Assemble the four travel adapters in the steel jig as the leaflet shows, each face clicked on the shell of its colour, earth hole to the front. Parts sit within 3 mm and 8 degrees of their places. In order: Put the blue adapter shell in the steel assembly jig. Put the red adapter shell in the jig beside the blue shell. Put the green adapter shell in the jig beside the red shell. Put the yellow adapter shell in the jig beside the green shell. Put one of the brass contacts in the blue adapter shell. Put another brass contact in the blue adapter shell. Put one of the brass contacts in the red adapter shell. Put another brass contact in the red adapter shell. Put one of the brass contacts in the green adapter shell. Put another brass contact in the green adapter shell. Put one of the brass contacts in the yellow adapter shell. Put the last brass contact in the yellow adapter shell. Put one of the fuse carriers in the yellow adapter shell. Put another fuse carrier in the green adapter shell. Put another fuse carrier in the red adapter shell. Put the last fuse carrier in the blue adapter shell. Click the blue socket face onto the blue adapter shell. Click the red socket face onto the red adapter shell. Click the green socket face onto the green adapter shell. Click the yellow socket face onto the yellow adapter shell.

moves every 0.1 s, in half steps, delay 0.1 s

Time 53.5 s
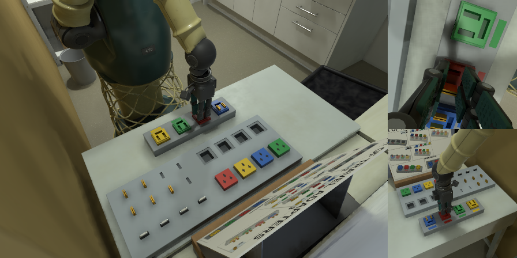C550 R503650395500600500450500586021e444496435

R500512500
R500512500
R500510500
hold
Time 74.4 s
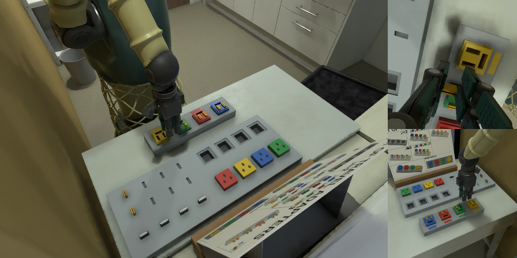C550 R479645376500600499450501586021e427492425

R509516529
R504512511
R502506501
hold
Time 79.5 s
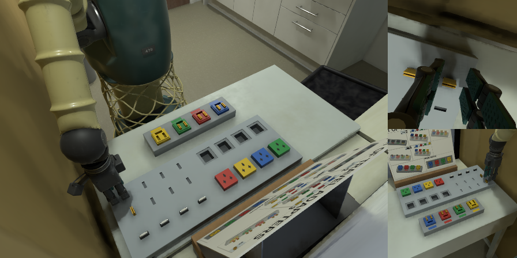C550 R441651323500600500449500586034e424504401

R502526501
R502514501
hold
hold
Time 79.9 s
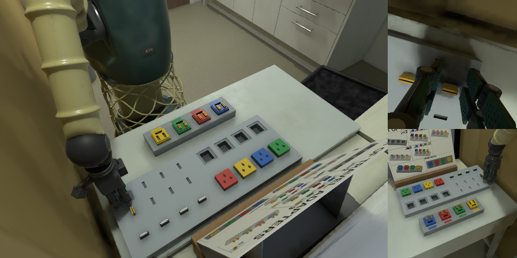C550 R442656323500600499450501587034e426506399

R500500500500500500466
hold
hold
hold
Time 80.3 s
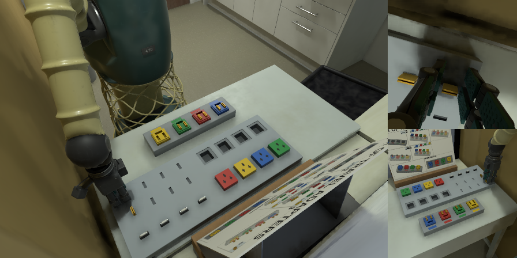C550 R441656323500600499450501587021e426506399

hold
hold
R500482500
R502466504
R510454520
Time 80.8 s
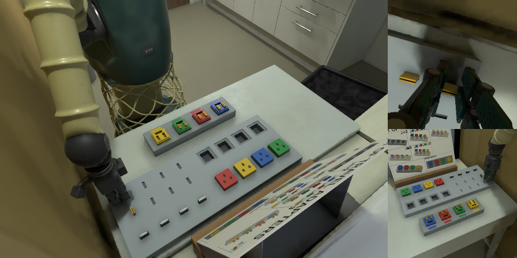C550 R441654323500600499450500587021e426506399

R521454543
R533464567
R544478585
R547490592
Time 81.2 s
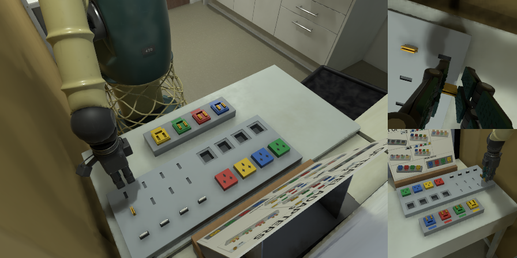C550 R447646333500600499450501587021e427499411

R549498596
R547500594
R547500594
R547502594
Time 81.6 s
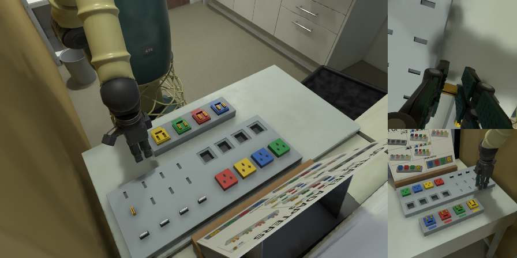C550 R458645354500600498450501587021e434495426

R545504590e520490554
R537510575e514494538
R527514555503500500500e513500522
R514516528e508504503
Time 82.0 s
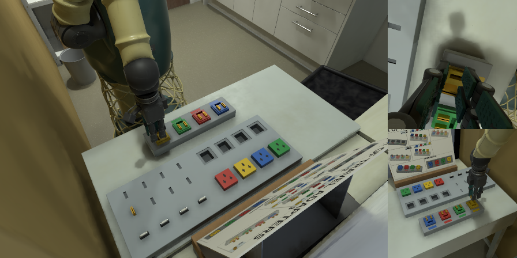C550 R467646372499600499450501587021e439493439

R506514509e502504491
hold
hold
R500500500
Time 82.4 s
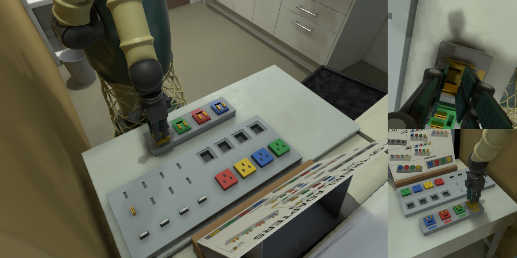C550 R468649374500600500450500587021e441494439

hold
hold
R498502499
R498506499500498500500
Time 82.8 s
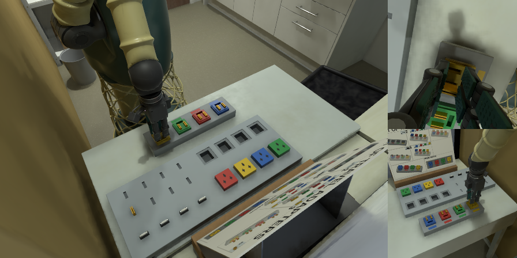C550 R468649374500600500450500587021e441494438

R498510499
R500512500
R500510500
R500510500
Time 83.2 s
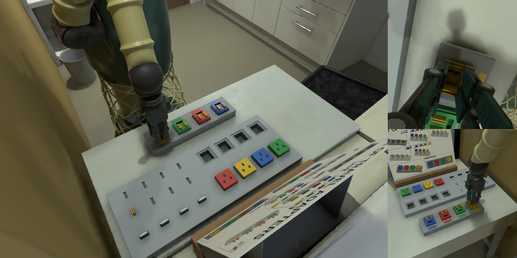C550 R468651374500600500449500586021e441494436

R500510500
R500510500
R500506500
hold
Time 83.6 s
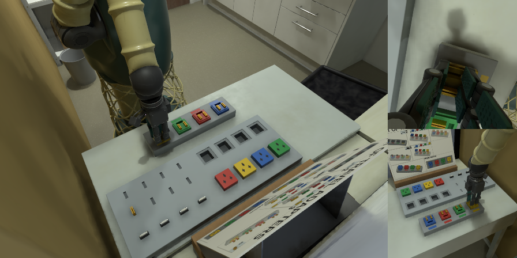C550 R468653373500600500449500586021e442495435

hold
R500500500
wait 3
R500500500500500500514
R500500500500500500513
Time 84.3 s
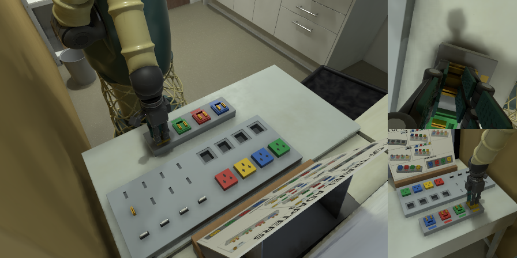C550 R468653373500600500449500586021e442495435

hold
hold
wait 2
R500486500
R500474497
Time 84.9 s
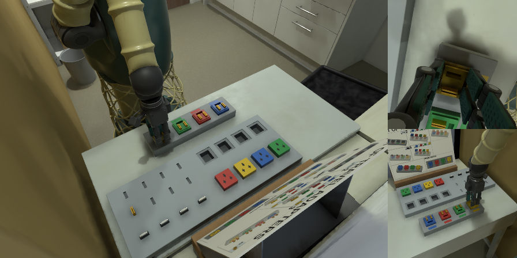C550 R468653373500600500449500586034e442495435

R493474472
R486484442
R478496419
R473498408
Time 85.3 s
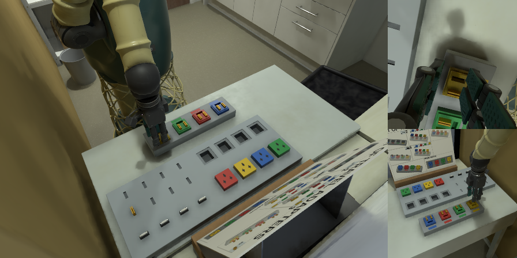C550 R466648367500600500449500586034e439494434

R473498405
R475500407
R473500405
R474498404
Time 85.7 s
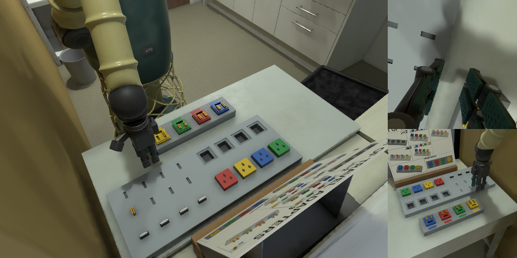C550 R460648347500600500449500586034e436498420

R473500405
R475500407
R475502407
R475506409
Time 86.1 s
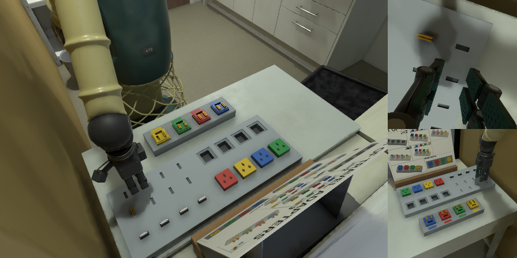C550 R454648326500600501449499586034e433504407

R479514430e484528448
R488516452
R495510476
hold
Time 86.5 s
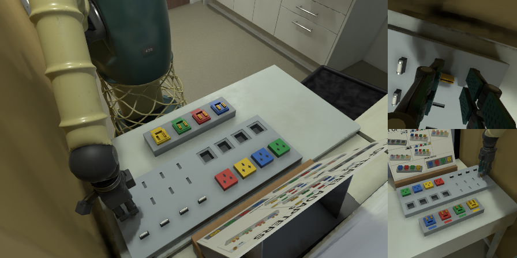C550 R449651311500600500449499586034e430510395

hold
hold
R500516500
R500530500
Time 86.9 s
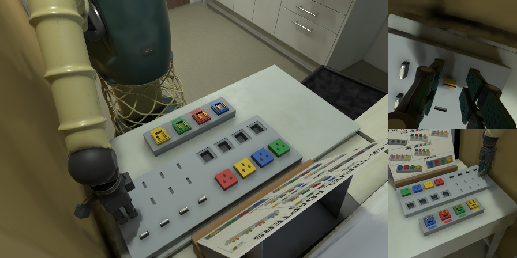C550 R449651310500600500449500586034e430510395

R500526500
R500512500
R500502503
hold
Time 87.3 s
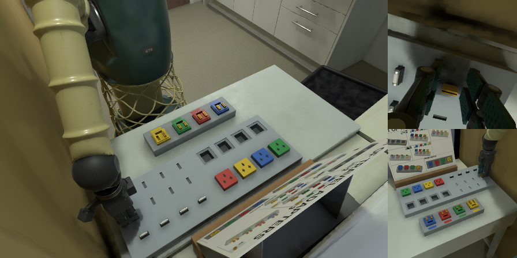C550 R449656310500600500449500586034e431513392

hold
R500500500500502500466
hold
R500500500500500500500
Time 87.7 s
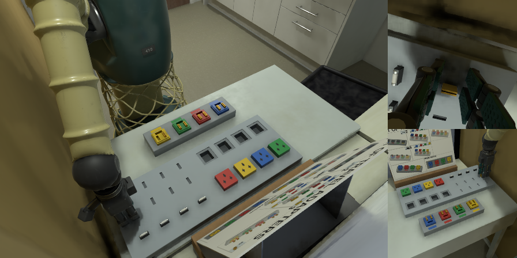C550 R449656310500600500450500587026e431513392

hold
hold
hold
R502484501
R502468504
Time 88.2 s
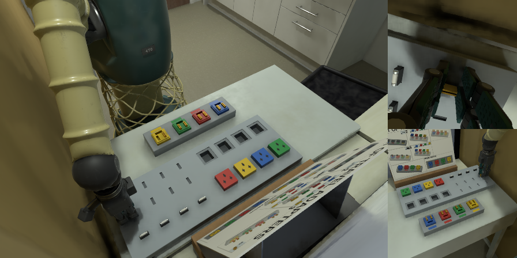C550 R449656310500600500450500587021e431513392

R505454521
R507454540
R512464564
R518478583
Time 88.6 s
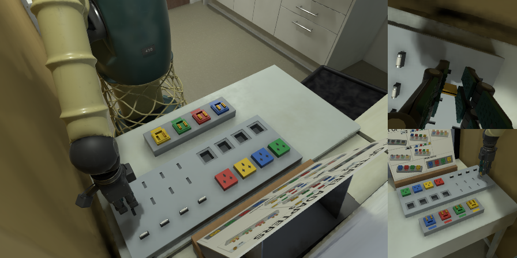C550 R450647316500600499450501587021e430507399

R521490593
R520496594
R520498594
R520500594
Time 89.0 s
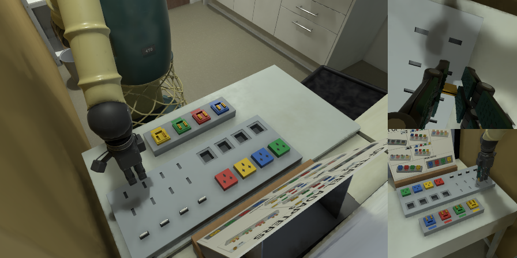C550 R455645336500600499450501586021e433500413

R520500594
R520500594
R521502593e503480557
R521504590
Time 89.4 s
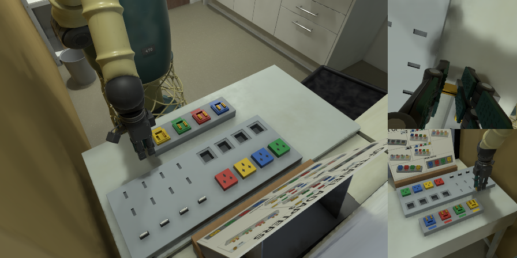C550 R459645356500600499450501586021e436495427

R517508575
R511512556
R504516528
R501514508
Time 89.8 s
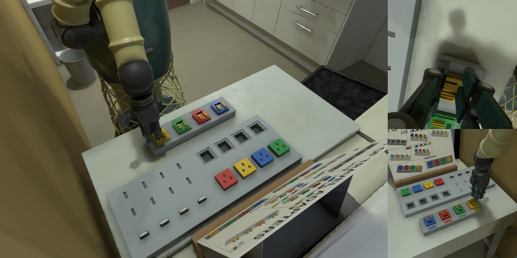C550 R462647370500600499450500586021e437493437

hold
R501502498
hold
R500500500
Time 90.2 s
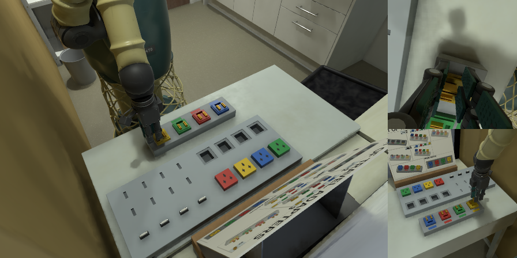C550 R463649371500600500450500586021e438493436

hold
R500502500
R500506500
R500510500
R500512500
